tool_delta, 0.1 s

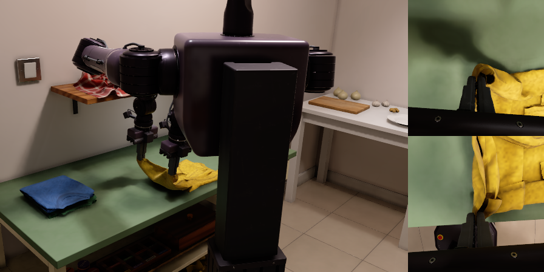R -87 601 1332, -14 99 8, 68 4 73, 3. L -215 601 1455, -9 99 8, 68 0 73, 3. Base. Camera 1492, 1 33 94, 100 -4 0

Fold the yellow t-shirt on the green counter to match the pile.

R500501500500500500497 L499501500500500500498 B481529500
